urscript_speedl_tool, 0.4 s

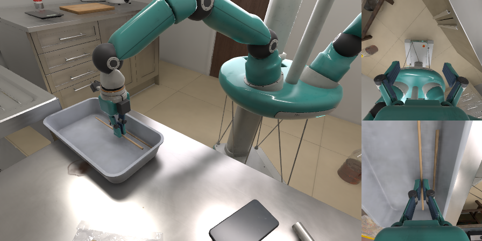R -165 428 491, 0 100 0, 61 0 79, 4. L 551 186 448, 0 100 0, -98 0 -20, 96. Camera 465, 4 61 79, 100 -6 0

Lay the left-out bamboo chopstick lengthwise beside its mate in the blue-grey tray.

speedl(in_tool([0.000, -0.001, 0.035, 0.00, 0.00, 0.00]), a=5) # right
rq_move(255) # right
speedl(in_tool([0.000, 0.000, 0.000, 0.00, 0.00, 0.00]), a=5) # left
rq_move(0) # left
